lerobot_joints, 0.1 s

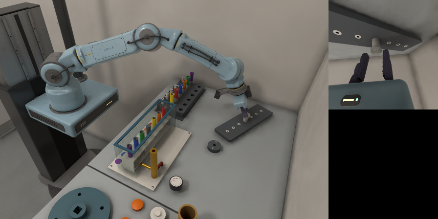R joints -32 66 -29 50 19 49 -20, 793 275 887, 45 12 -88, -25 97 0, 34. Torso joints 492. Camera 856 -538 1464, -38 69 -62, 88 48 0
{"j1.pos": -31.7, "j2.pos": 66.0, "j3.pos": -28.7, "j4.pos": 49.6, "j5.pos": 19.0, "j6.pos": 48.7, "j7.pos": -20.4, "grip.pos": 47, "t1.pos": 492.0}

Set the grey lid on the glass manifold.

{"j1.pos": -30.5, "j2.pos": 68.9, "j3.pos": -28.5, "j4.pos": 45.8, "j5.pos": 18.9, "j6.pos": 49.4, "j7.pos": -20.0, "grip.pos": 47, "t1.pos": 492.0}
